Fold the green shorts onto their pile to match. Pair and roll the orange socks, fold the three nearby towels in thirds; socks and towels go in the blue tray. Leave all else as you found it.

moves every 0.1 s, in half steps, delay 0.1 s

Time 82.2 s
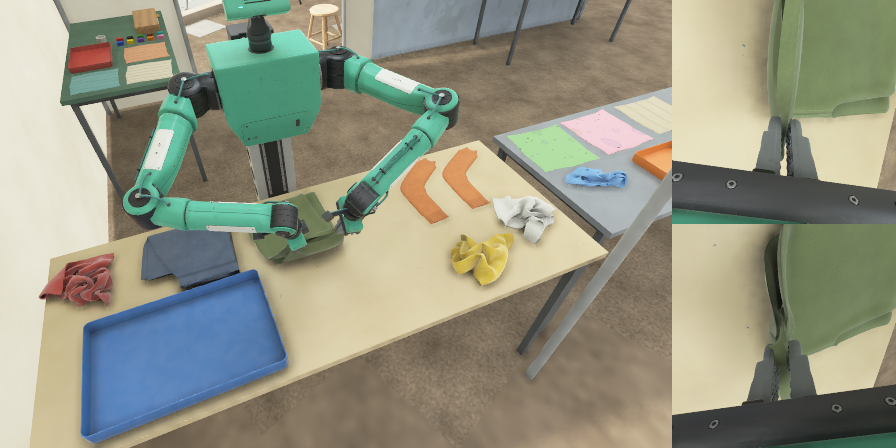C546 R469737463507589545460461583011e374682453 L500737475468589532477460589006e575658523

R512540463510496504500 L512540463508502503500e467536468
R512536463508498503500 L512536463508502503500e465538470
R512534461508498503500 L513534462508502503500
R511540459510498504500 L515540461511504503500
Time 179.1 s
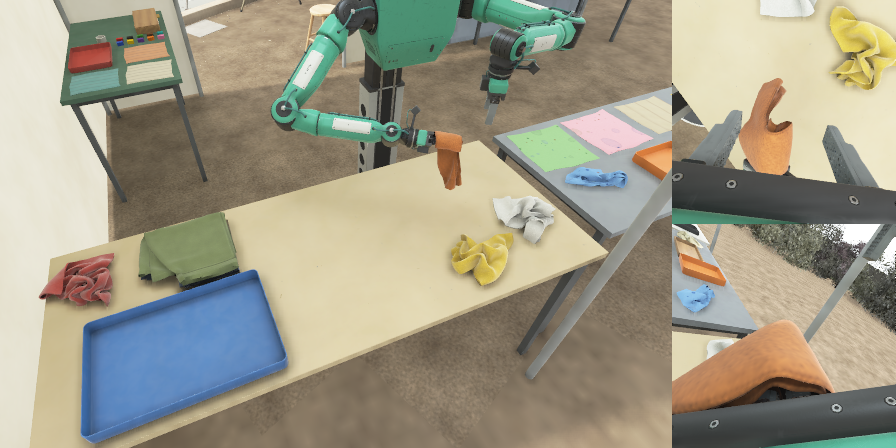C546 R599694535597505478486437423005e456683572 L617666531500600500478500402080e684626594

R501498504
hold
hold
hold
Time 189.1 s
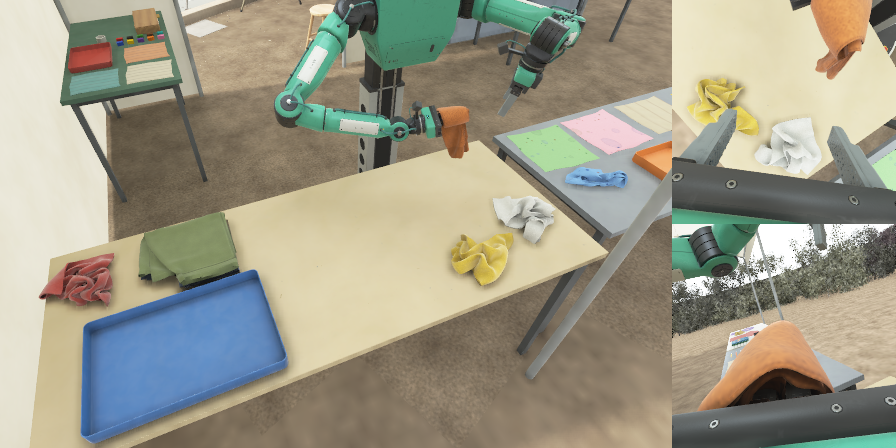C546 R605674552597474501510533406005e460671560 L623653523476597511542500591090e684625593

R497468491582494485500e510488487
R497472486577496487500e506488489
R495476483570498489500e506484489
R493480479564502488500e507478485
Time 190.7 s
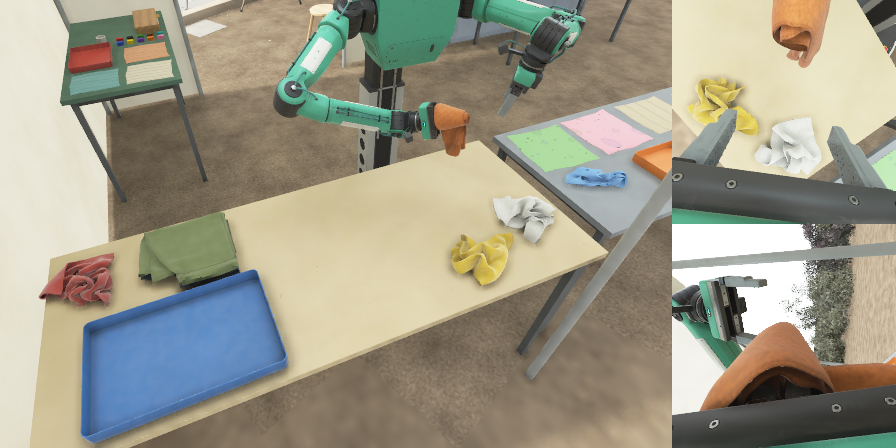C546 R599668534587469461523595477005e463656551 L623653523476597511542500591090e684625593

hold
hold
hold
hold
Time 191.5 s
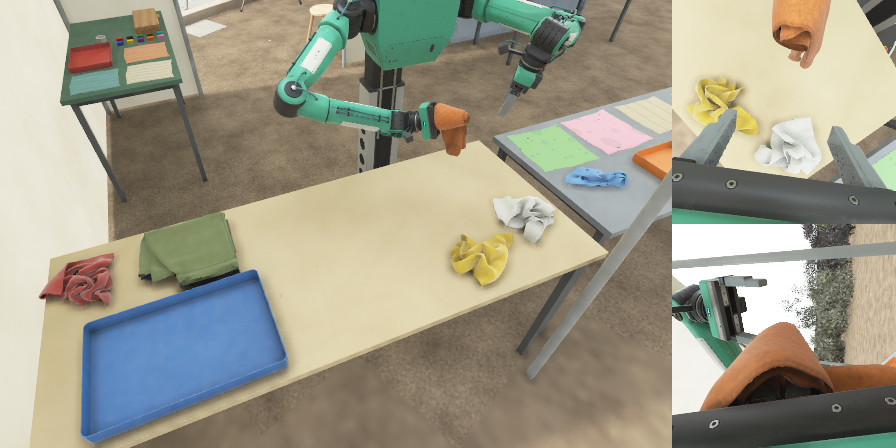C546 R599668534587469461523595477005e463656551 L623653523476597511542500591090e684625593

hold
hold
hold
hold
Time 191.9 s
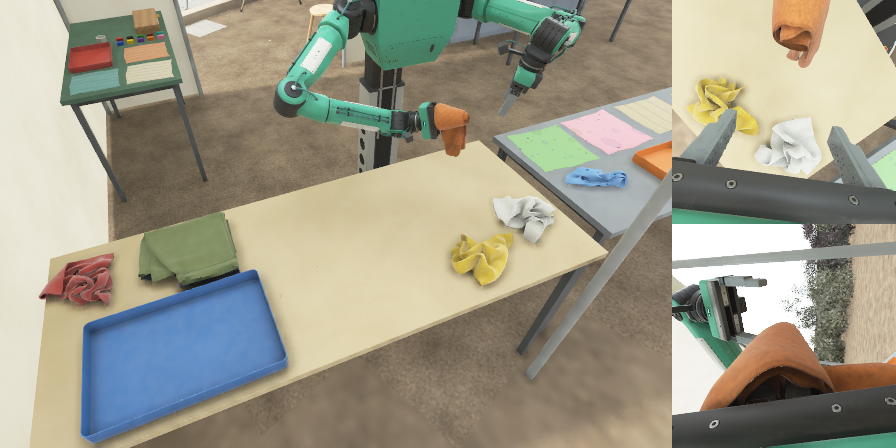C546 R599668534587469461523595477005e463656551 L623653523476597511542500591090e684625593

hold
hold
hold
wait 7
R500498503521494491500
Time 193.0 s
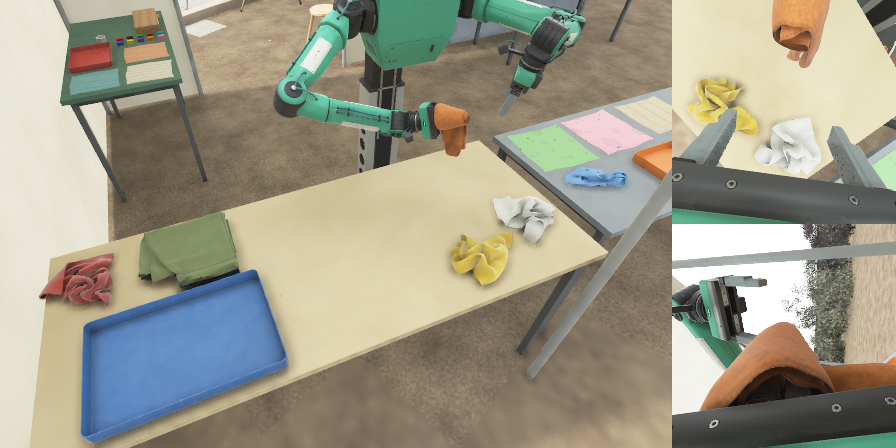C546 R599668534587469461523595477005e463656551 L623653523476597511542500591090e684625593

R500498503541486482500
R500498503549482478500
R500498503549482478500
R500498503549484478500e503504500
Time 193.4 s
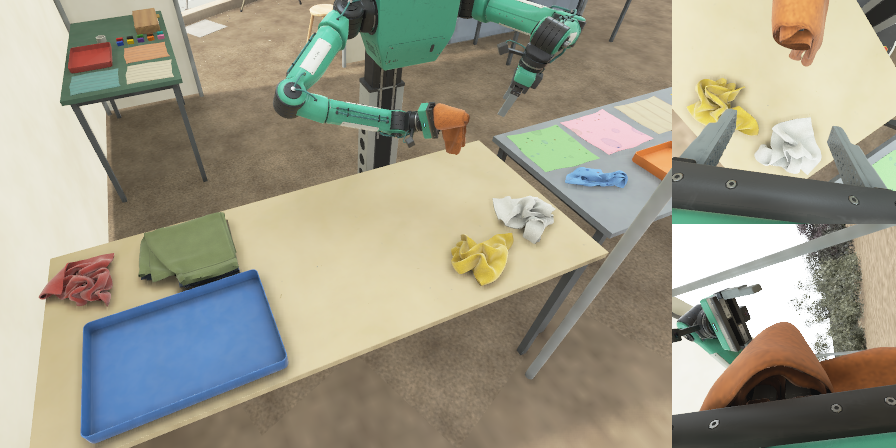C546 R599668534587469461536593507005e462658552 L623653523476597511542500591090e684625593

R501498504550484480500
R503498503550482480500
R501498501549482478500
R500498503549484478500
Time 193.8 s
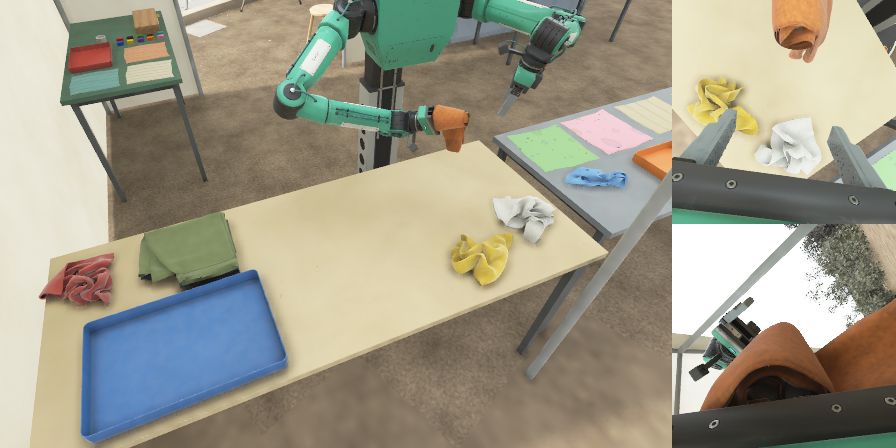C546 R599668533587469461547577544005e462660553 L623653523476597511542500591090e684625593

R500498503549484478500
R500498503549482478500e501502499
R500498503549482478500
R501498504550482480500
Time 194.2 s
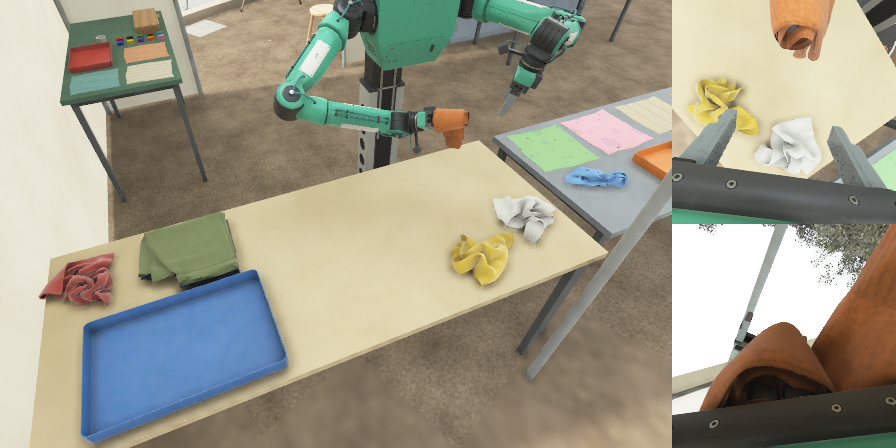C546 R599668533587469461550547573005e461661554 L623653523476597511542500591090e684625593

R501498504548484481500
R500498503550484480500
R500498503549482478500
R500496503549482478500e501504501
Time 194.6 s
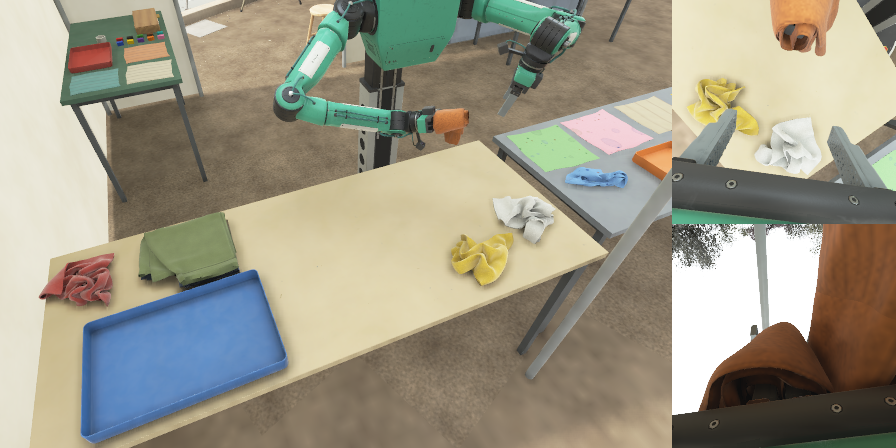C546 R599668534587469461543505590005e461663555 L623653523476597511542500591090e684625593

R500498503549484478500
R503498503549484478500
R503500503550482480500
R500498503550482480500e501502501
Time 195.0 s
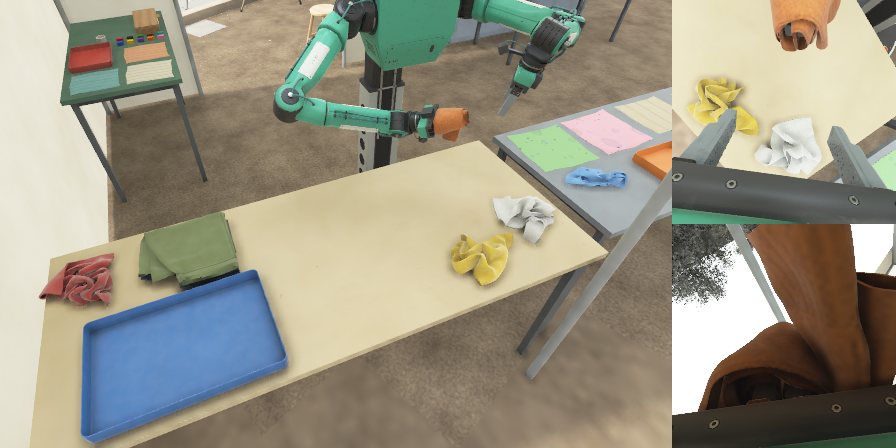C546 R599668533587469461528466590005e461665556 L623653523476597511542500591090e684625593

R501498504547484480500
R503496506534488484500e498538521
R501498504521492491500e492572547
R505496509514492495500e497600566
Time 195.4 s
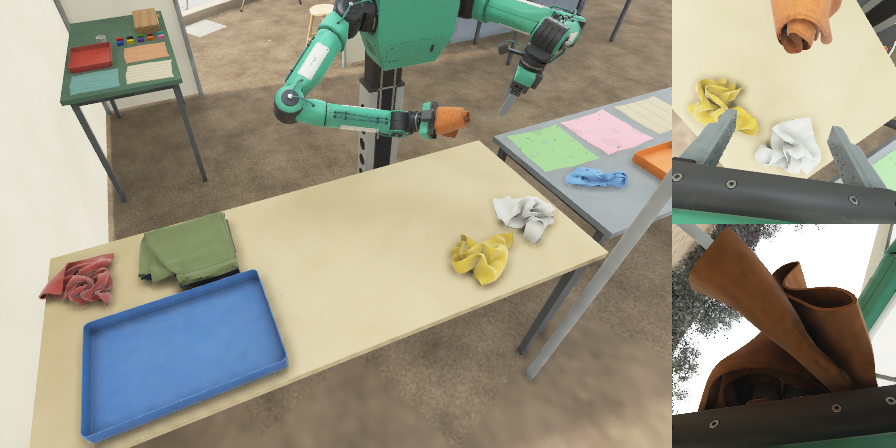C546 R599668534587469461515441579005e459672561 L623653523476597511542500591090e684625593

R505494509513494493500e510620588
R500498503513496493500e519626604
R497498500513496493500e533616607
R496500499516496493500e547606607
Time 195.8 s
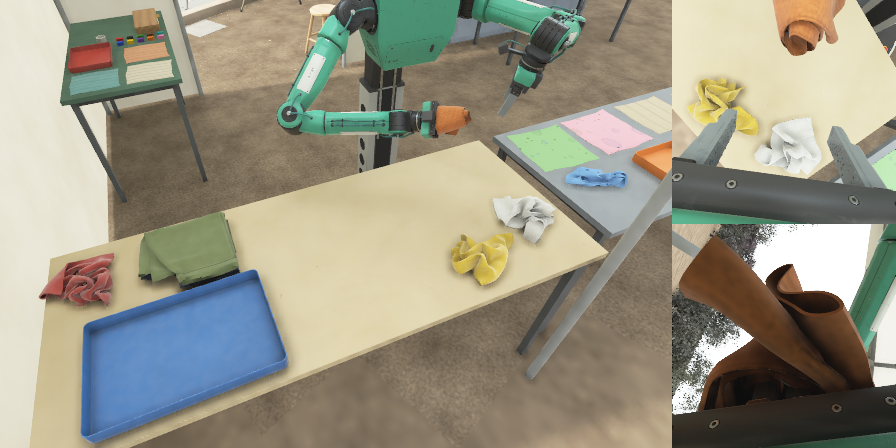C546 R600668534587469462508433574005e463697582 L623653523476597511542500591090e684625593

R496500499530492488500e553590599
R497500500543488481500
R499496501549484478500
R501496501549484478500
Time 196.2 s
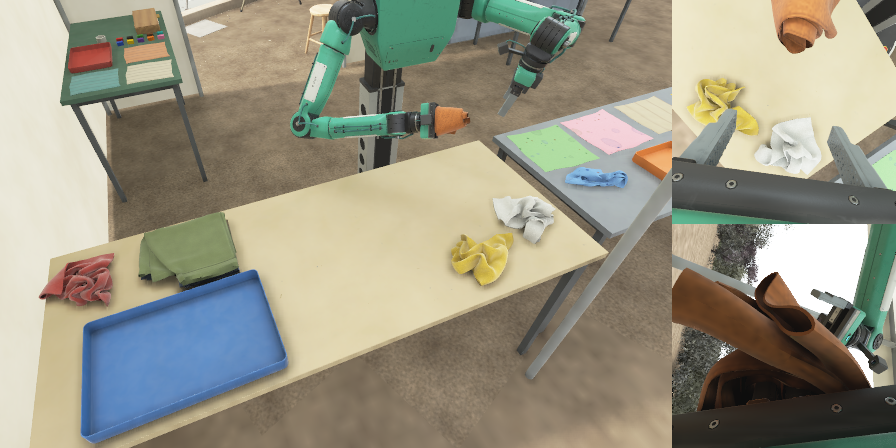C546 R599668534587469461496418557005e471710596 L623653523476597511542500591090e683625593

R500496500549484478500
R500498503550482480500
R500498503548482481500
R500498503547482480500
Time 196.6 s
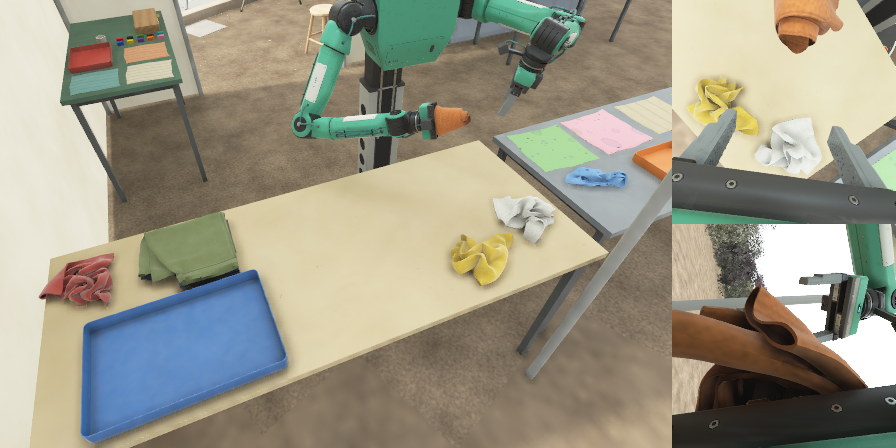C546 R599668534587469461474405517005e470709595 L623653523476597511542500591090e683625593

R500498503549484478500
R500498503547484480500
R500498503528490489500
R500498503510496496500
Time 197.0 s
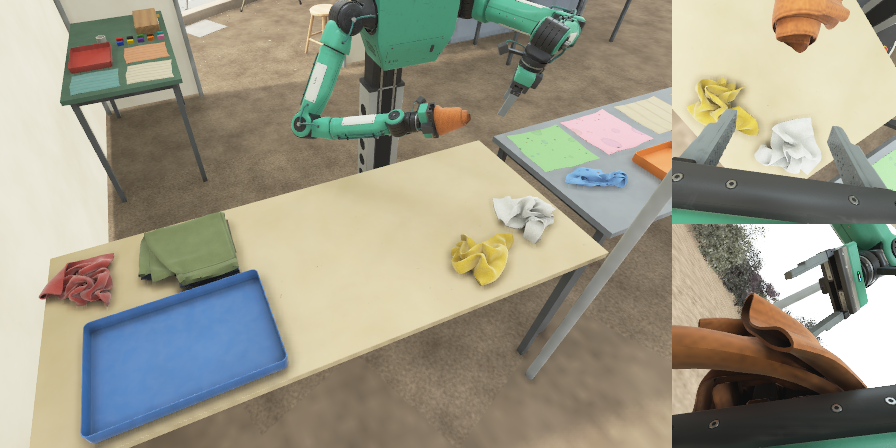C546 R599668534587469461461409487005e470710595 L623653523476597511542500591090e683625593

hold
hold
hold
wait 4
B500498500
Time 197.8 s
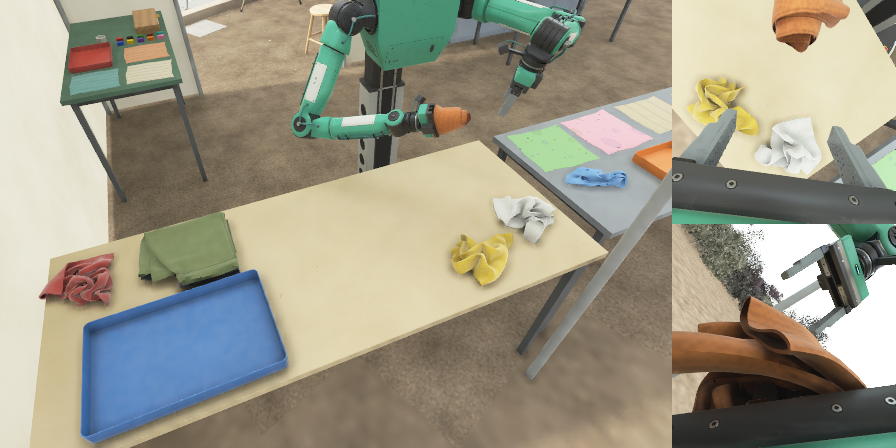C546 R599668534587469461461409485005e471710595 L623653523476597511542500591090e683625593

B500496500
B501495500
B501495500
B501493500
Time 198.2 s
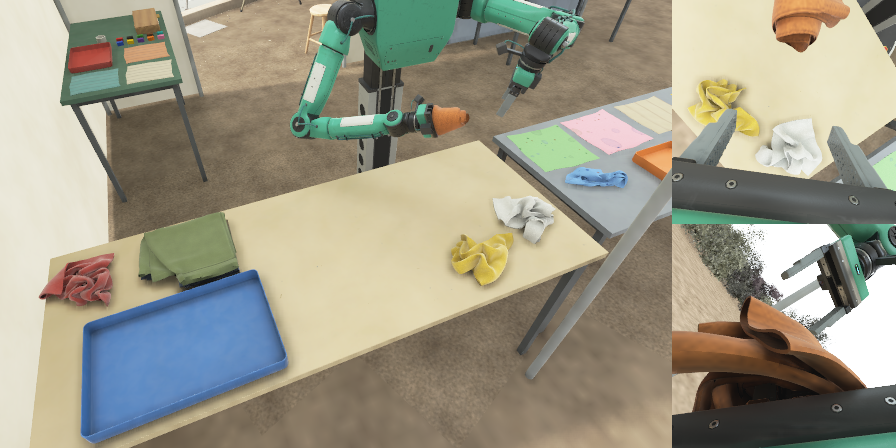C546 R597668533587469461461409485005e469710595 L621653522476597511542500591090e682625592

B501492500
B502491500
B502491500
B501490500
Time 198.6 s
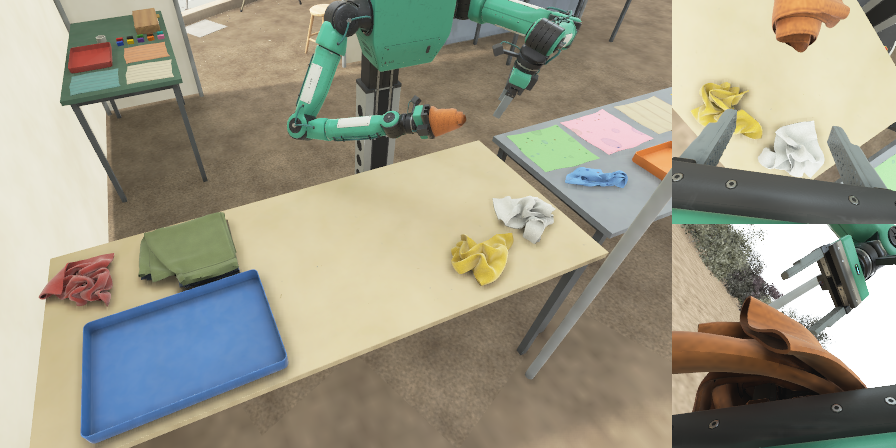C546 R594668531587469461461409485005e466710593 L618653520476597511542500591090e679625590

B501490500
B502490500
B502490500
B501490500
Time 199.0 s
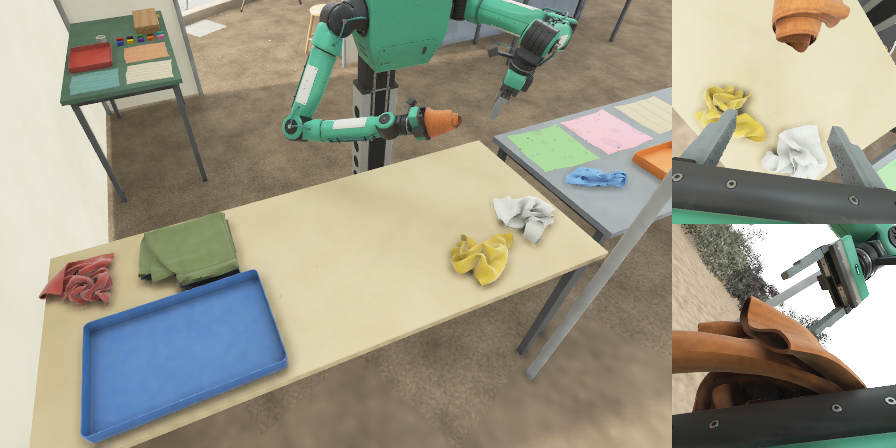C546 R590668529587469461461409485005e462710591 L614653518476597511542500591090e675625588

B501490500
B501491499
B501492499
B501493500
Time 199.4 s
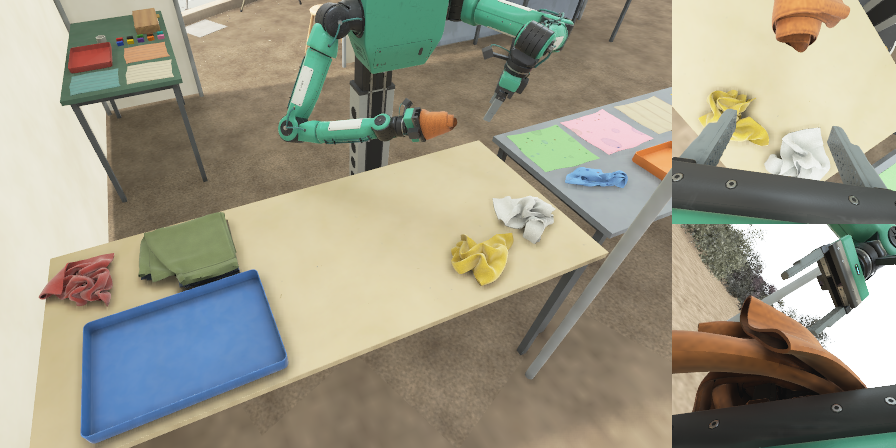C546 R586668527587469461461409485005e458710589 L610653516477597511542500591090e671625586

B501494501
B501495500
B501496500
B501497500
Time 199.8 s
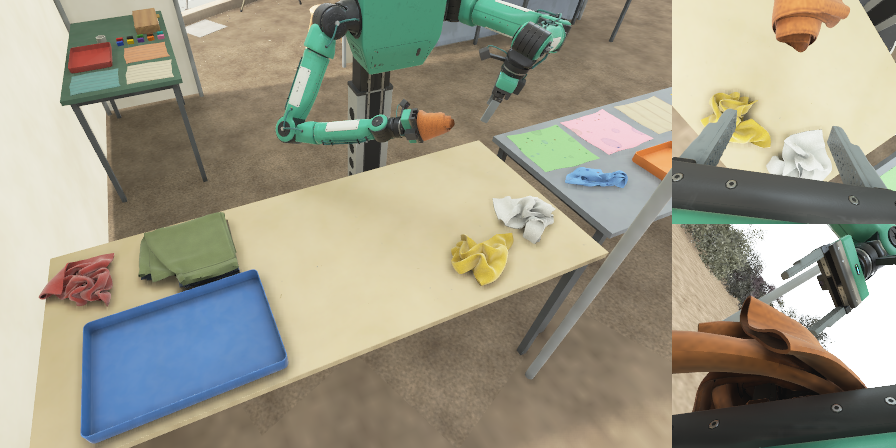C546 R584668526587469461461409485005e456710588 L608653515476597511542500591090e669625585

hold
hold
B500498500
B500497500
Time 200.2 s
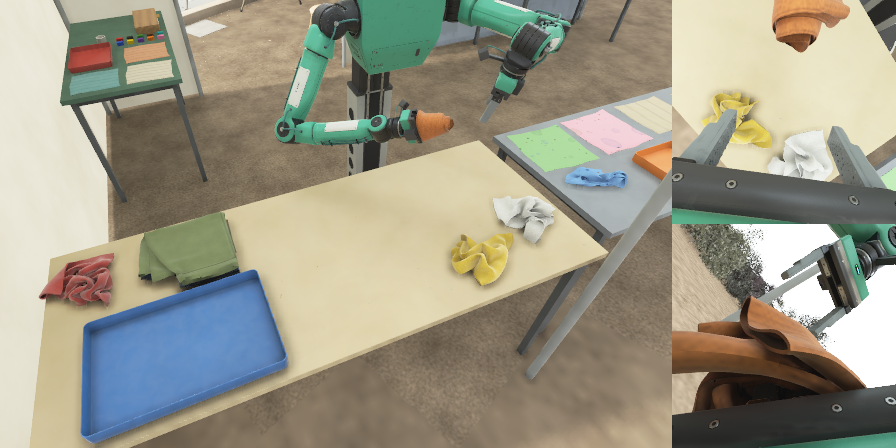C546 R584668526587469461461409485005e455710587 L608653515476597511542500591090e668625585

B500496500
B501494500
B501492500
B501492500
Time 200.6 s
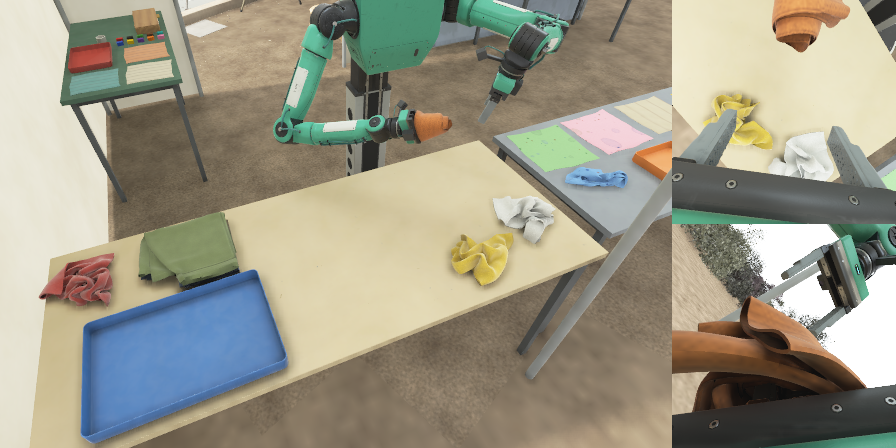C546 R581668524587469461461409485005e453710586 L605653513476597511542500591090e666625584

B501492500
B502491500
B502490500
B502490500
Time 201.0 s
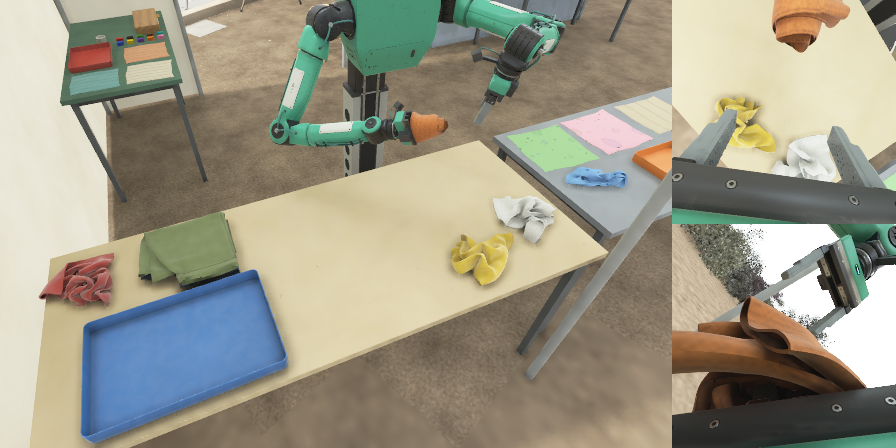C546 R578668523587469461461409485005e450710584 L602653512476597511542500591090e663625582

B501490499
B501489499
B501490500
B502491500
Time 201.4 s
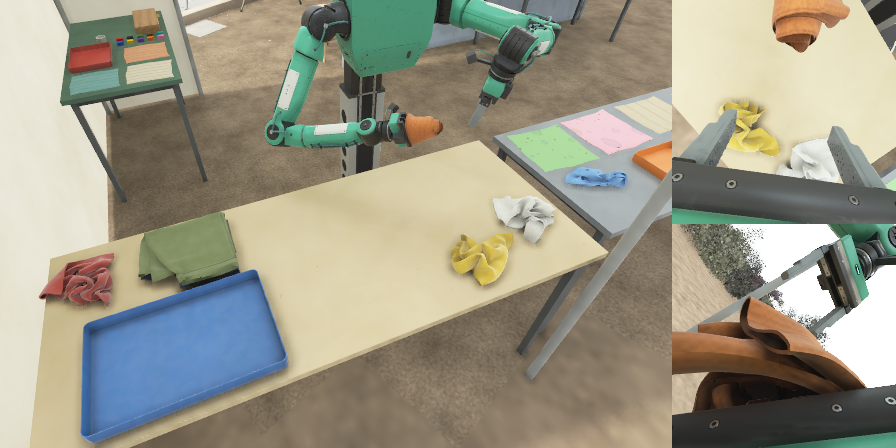C546 R574668521587469461461409485005e446710582 L598653510477597511542500591090e659625580

B502491500
B501491500
B501493500
B501494500
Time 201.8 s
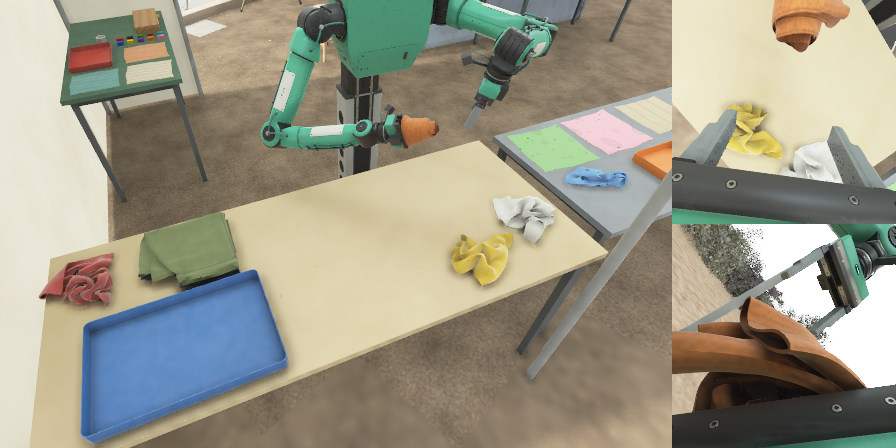C546 R570668518587469461461409485005e442710581 L594653508477597511542500591090e655625578

B501495500
B500496500
hold
B500499500
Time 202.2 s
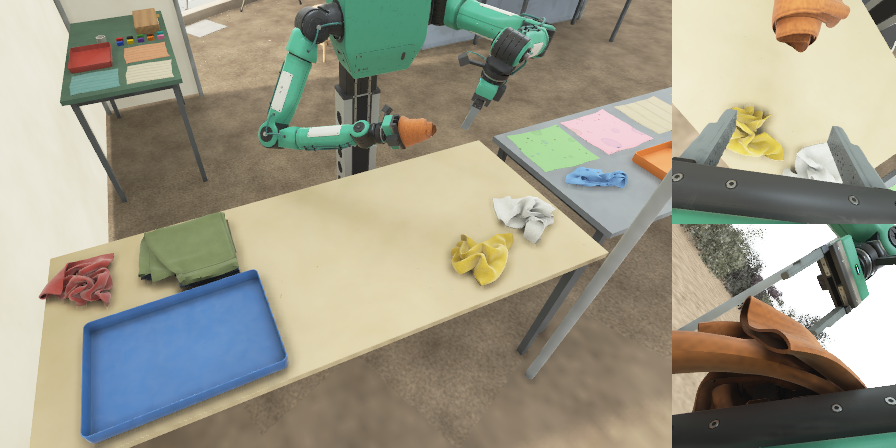C546 R569668518587469461461409485005e441710580 L593653507477597511542500591090e654625577

hold
B501498500
B501497500
B501495500
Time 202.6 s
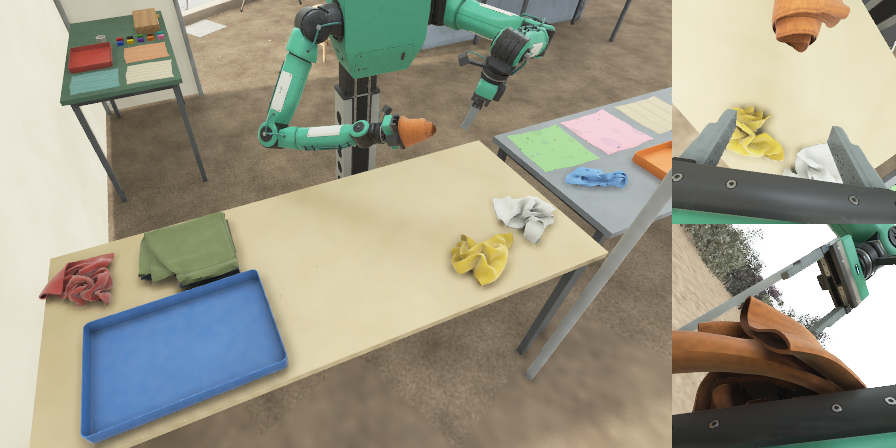C546 R569668518587469461461409485005e440710579 L593653507476597511542500591090e653625577

B500494500
B501493500
B501492500
B501491500
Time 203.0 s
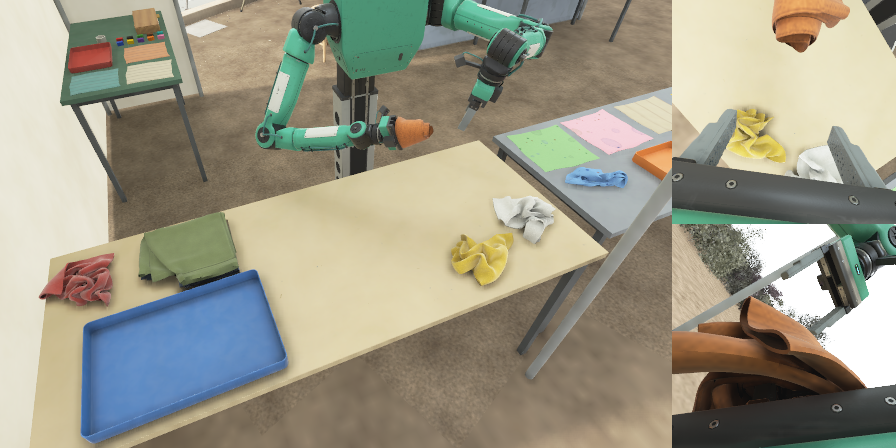C546 R565668516587469461461409485005e438710578 L590653505476597511542500591090e651625575

B501491500
B502491500
B502490500
B502489500
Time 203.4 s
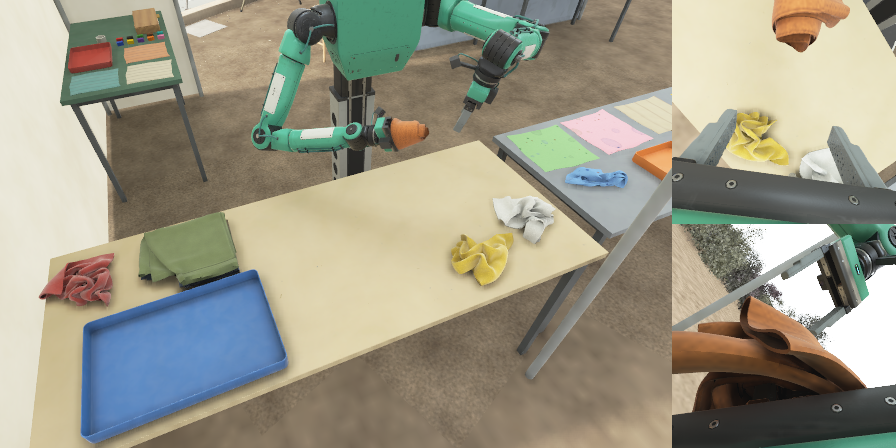C546 R562668514587469461461409485005e434710576 L586653503476597511542500591090e647625573

B501489500
B501490500
B501491500
B502491500
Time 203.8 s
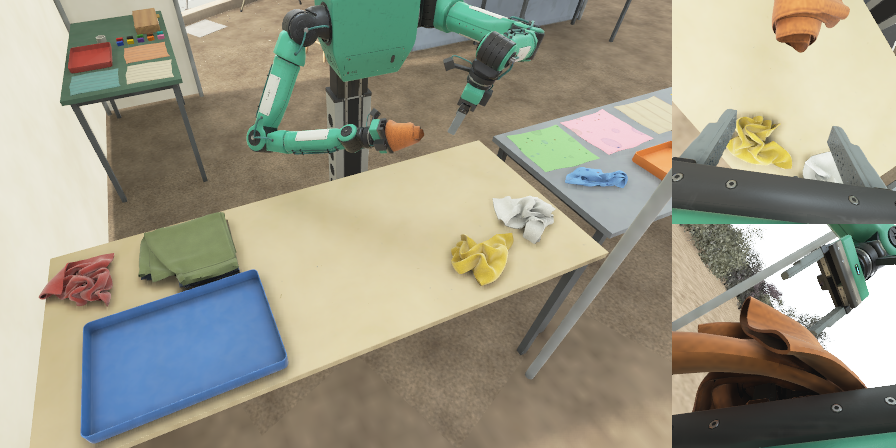C546 R558668512587469461461409485005e430710574 L582653501477597511542500591090e643625571

B502491500
B501493500
B501494499
B501495499
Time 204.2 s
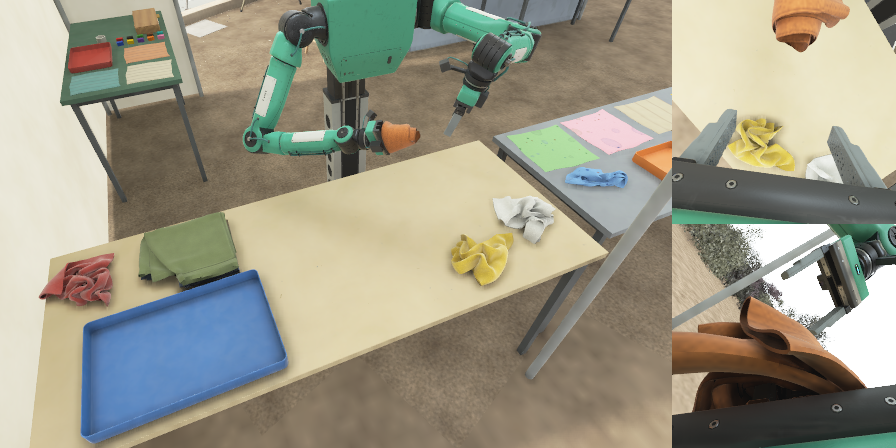C546 R555668510587469461461409485005e427710573 L579653499477597511542500591090e640625570

B500496500
B500497501
hold
hold
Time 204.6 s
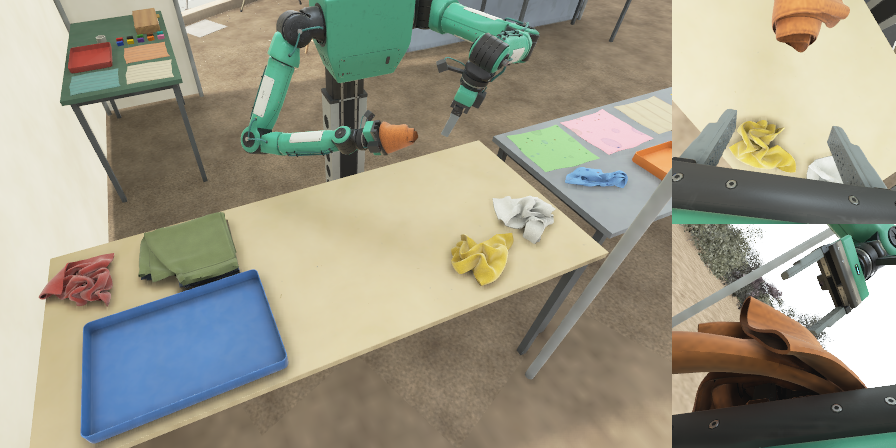C546 R554668510587469461461409485005e426710572 L578653499477597511542500591090e639625569

B500499499
B500497500
B501496500
B501495500
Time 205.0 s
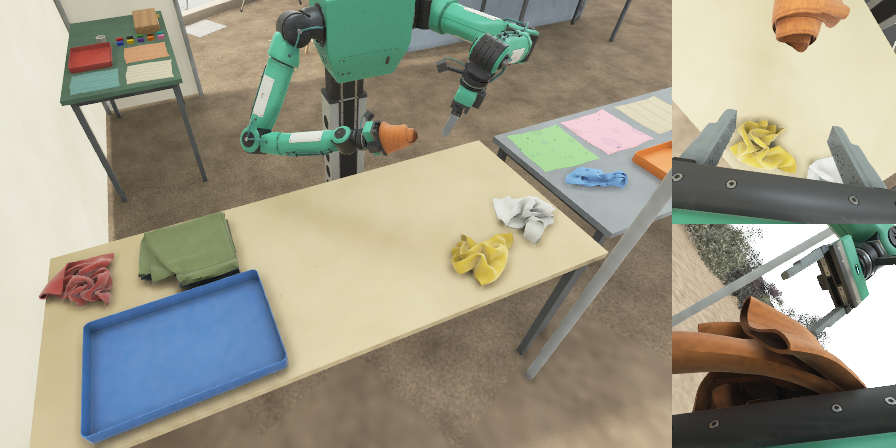C546 R553668510587469461461409485005e425710572 L577653499476597511542500591090e638625569

B501493500
B501492500
B501491500
B501491500
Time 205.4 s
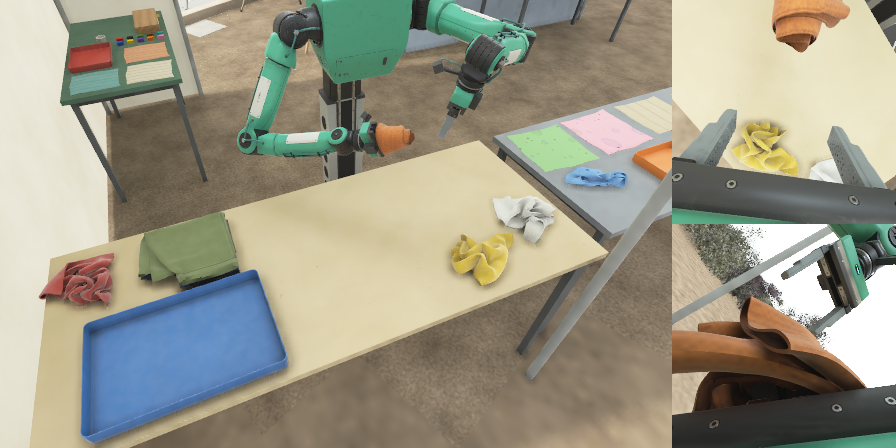C546 R550668508587469461461409485005e422710570 L574653497476597511542500591090e635625567

B502490500
B502490500
B502490500
B501490500
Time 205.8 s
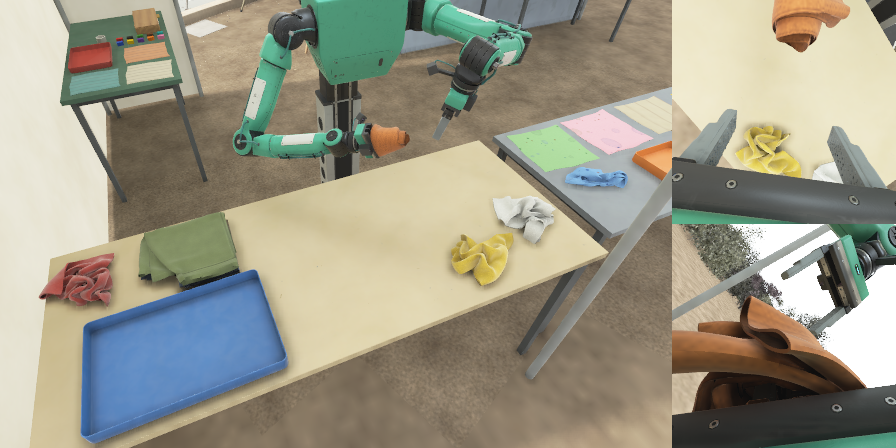C546 R546668506587469461461409485005e418710568 L571653495476597511542500591090e631625565

B501489500
B501490500
B502491499
B502492499
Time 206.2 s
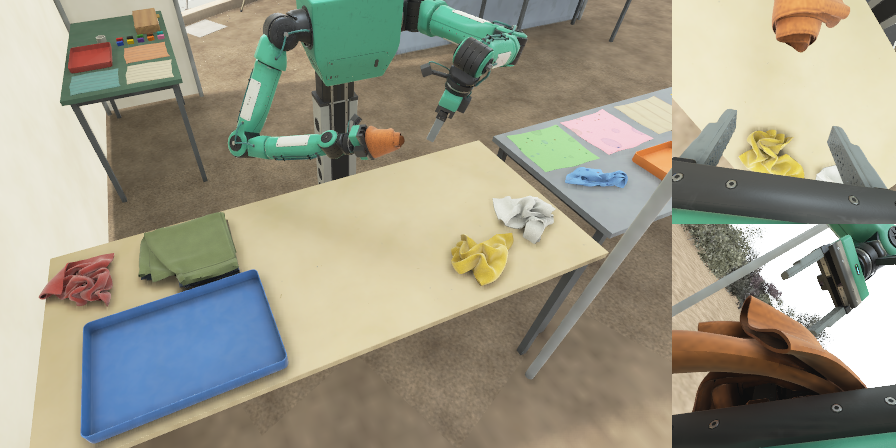C546 R542668504586469460461409485005e414710566 L566653493477597511542500591090e627625563

B501492500
B501493500
B501494500
B501496500
